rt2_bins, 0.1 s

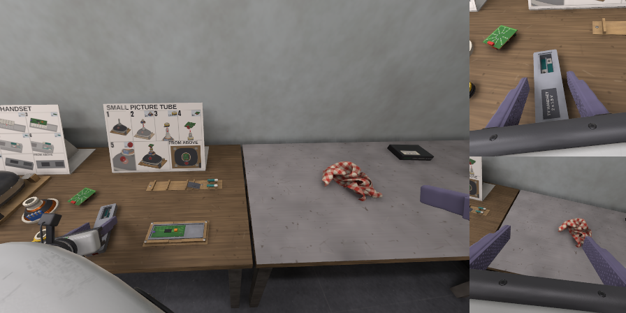R 426 -186 370, 70 46 -54, 56 -83 1, 128. L 208 559 31, 56 55 -62, 69 -72 -1, 67. Base. Head 27 39. Camera 146 39 548, 69 35 -63, 45 -89 0

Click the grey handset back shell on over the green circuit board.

0 128 128 128 128 128 128 0 128 128 127 128 128 128 121 128 128 128 128 128
